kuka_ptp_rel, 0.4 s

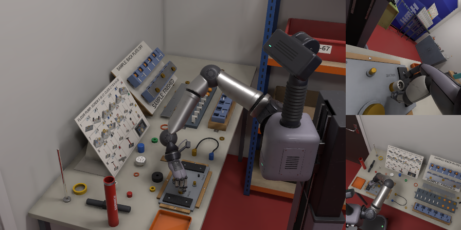R joints 119 28 30 101 -9 -43 -107, 412 -50 41, -1 0 -100, -41 91 1, 21, tips 13 16 105, 13 63 106, 5 36 56, -8 35 49. Torso joints 702. Base. Camera 400 1149 1126, 3 -85 -53, -100 -4 0

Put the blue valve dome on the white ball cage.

PTP_REL {A1 1.62, A2 0.24, A3 -0.06, A4 0.76, A5 0.12, A6 -0.67, A7 0.69}
GRIP(22.9)
SET_middle({middle_x 0.0, middle_y -0.2, middle_z 2.5})
SET_ring({ring_x 0.0, ring_y -1.2, ring_z 3.7})
